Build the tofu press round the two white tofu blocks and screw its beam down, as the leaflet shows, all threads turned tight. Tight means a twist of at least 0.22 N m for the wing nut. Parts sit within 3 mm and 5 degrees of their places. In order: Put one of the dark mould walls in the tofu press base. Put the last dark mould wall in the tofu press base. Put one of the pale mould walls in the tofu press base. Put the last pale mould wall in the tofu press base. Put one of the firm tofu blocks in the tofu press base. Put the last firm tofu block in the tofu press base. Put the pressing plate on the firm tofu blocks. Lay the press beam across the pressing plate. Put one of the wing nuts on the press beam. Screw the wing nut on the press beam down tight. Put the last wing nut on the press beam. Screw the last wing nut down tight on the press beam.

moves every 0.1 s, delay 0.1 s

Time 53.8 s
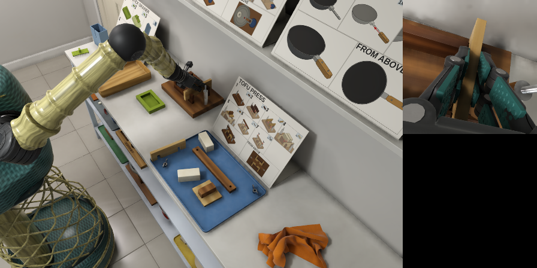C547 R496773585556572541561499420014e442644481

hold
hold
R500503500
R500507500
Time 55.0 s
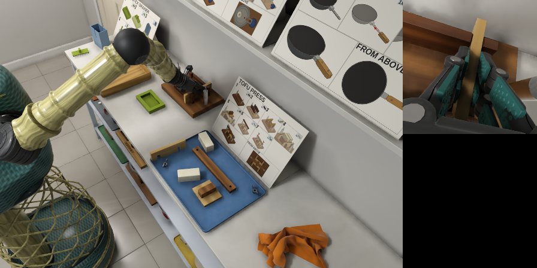C547 R496778585556572542561499420014e445648481

R500501500500500500512
hold
hold
hold
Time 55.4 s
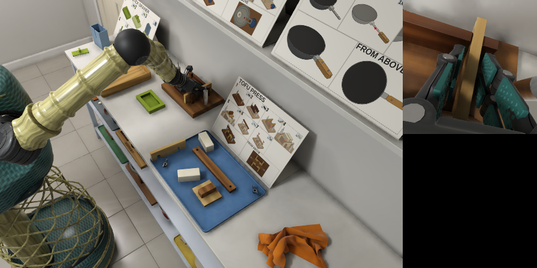C547 R496779585556572542561499421026e445648481

hold
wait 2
R499485500
R498470500
R496457498e478467494
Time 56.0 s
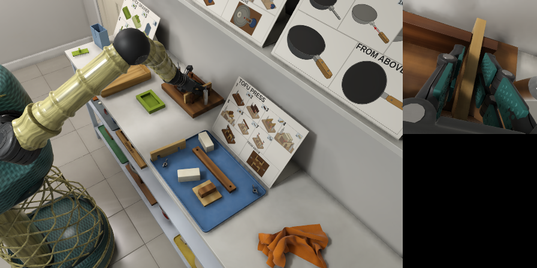C547 R496776585556572542561499421026e444646481

R494454493499501500500e475464490
R490465476498502501500e480467480
R485482460498503501503e489474470
R482492452499502500503
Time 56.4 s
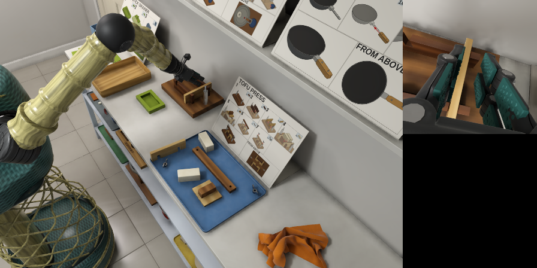C547 R493759580556572540560498420026e435632475

R482497450499502500500
R481500450499501500500
R480502451e505495454
R480504450500500501500e506498451
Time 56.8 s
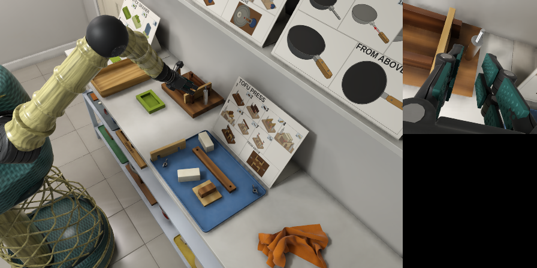C547 R485756559557573538558498418029e435625457

R481505450500500503500e503498451
R481507451499500505500e499497454
R480508451498500506500e494495459
R480510451497501508500e489491466
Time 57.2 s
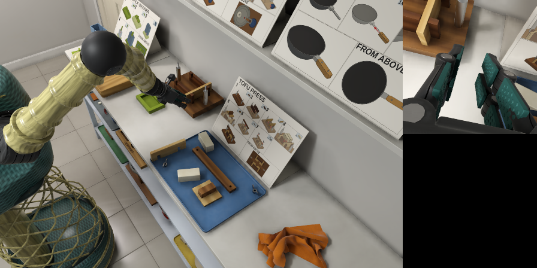C547 R477758537554574539558500419029e436625435

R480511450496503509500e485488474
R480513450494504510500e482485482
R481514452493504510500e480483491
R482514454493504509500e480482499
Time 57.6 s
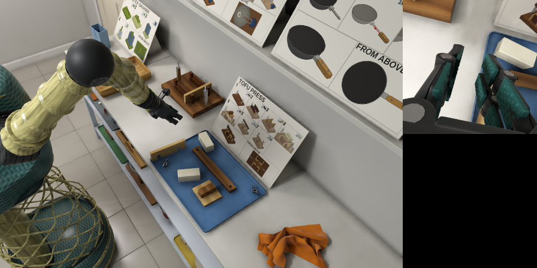C547 R468763515546583533555503417029e431621421

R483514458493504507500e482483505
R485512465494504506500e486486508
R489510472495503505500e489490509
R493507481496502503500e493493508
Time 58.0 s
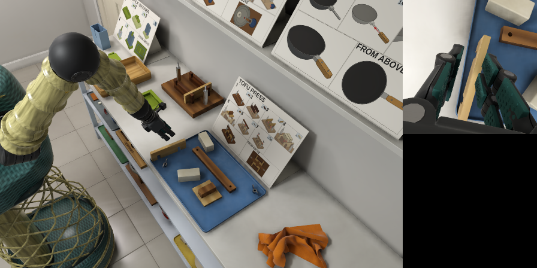C547 R460769496537590523550501413029e423614420

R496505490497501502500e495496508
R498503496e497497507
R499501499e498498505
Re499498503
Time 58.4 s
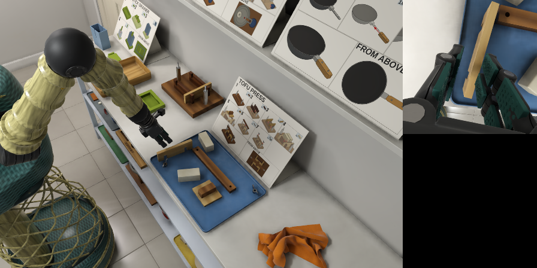C547 R459771491535592520549500413029e422614421

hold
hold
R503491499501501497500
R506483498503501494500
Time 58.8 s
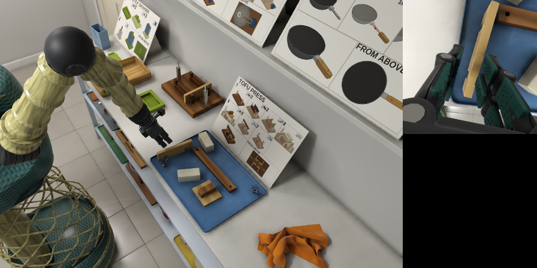C547 R459771491535592519549500413029e422613422

R507487496505500493500
R509497496505500492500
R509508498504501492500
R507513500503501493500
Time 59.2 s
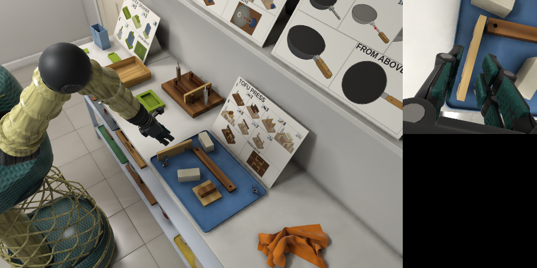C547 R462766490544586524548500412029e424618407

R503511500502501496500
R501506499502501498500
R500503499501500498500
hold
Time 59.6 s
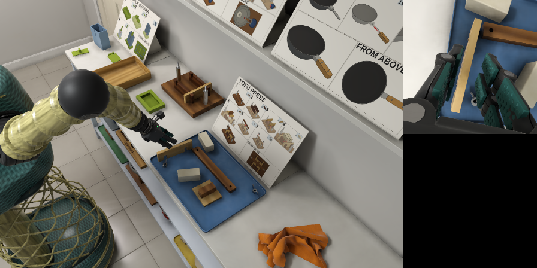C547 R464770490550582527547500412029e432629399

hold
hold
R499499501
hold
